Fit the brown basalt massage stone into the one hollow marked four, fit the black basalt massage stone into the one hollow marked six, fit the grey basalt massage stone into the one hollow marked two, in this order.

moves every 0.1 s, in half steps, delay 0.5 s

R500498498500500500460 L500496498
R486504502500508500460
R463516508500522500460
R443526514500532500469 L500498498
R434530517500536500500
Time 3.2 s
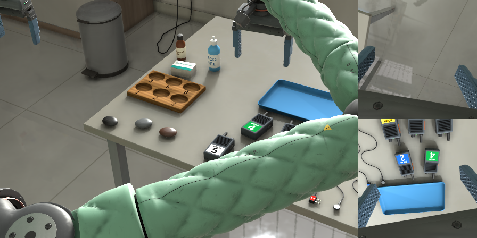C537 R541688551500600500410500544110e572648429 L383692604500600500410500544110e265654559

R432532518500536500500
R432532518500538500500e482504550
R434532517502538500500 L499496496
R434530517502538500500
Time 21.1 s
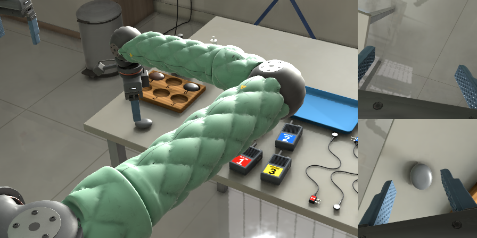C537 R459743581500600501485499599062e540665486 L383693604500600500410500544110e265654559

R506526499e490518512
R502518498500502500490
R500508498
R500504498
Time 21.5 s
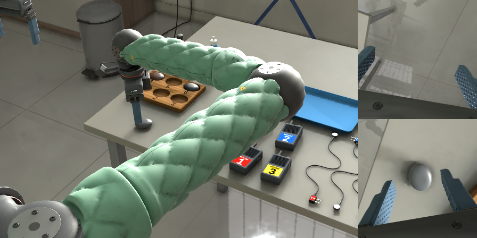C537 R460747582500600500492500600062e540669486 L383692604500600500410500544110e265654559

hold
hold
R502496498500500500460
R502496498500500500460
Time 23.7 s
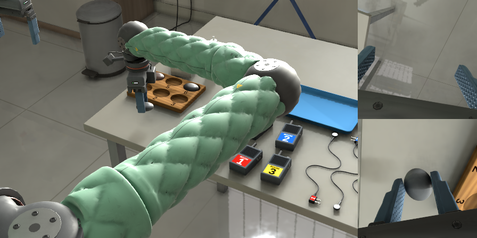C537 R464741591500600499516501599036e537665489 L383692604500600500410500544110e265654559

R519518554502528500500
R514522536502520500500
R509510519502512500500
hold
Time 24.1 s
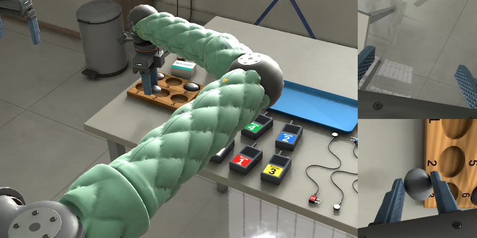C537 R470740608500600499542501591036e528666496 L383693604500600500410500544110e265654559

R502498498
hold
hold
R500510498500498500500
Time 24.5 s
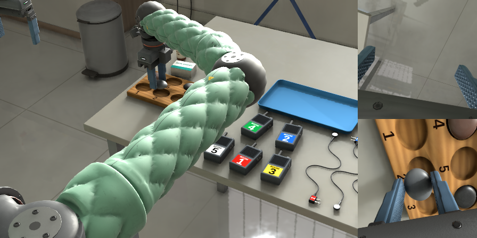C537 R473744617499600500555501583036e523668501 L383692604500600500410500544110e266654559

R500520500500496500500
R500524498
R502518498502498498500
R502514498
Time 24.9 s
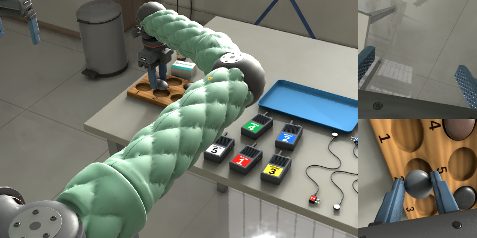C537 R473744617500600500556500583036e523669501 L383692604500600500410500544110e265654559

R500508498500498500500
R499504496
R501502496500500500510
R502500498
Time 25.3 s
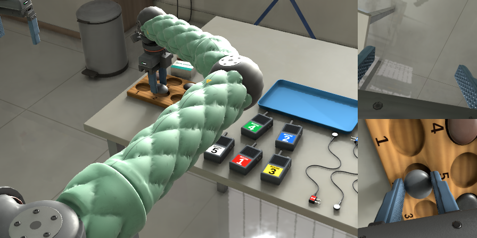C537 R473749618500600500554500584036e522671501 L383693604500600500410500544110e266654559

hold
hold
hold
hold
